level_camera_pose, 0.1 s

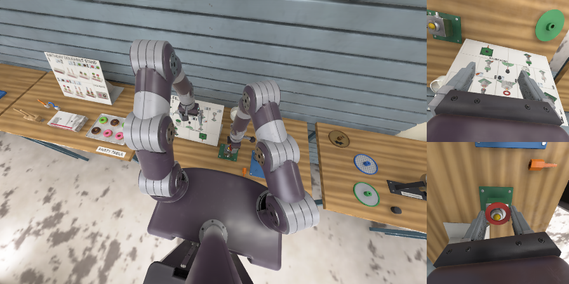R 127 802 363, 3 100 0, -2 0 -100, 53. L -123 666 473, 0 100 0, -97 0 23, 94. Base. Camera 1682, 0 90 44, 100 0 0
R532700341503600500498500400053 L469667368500600500403500523094 B500500500

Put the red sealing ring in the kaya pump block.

R527703343500600500499500400046
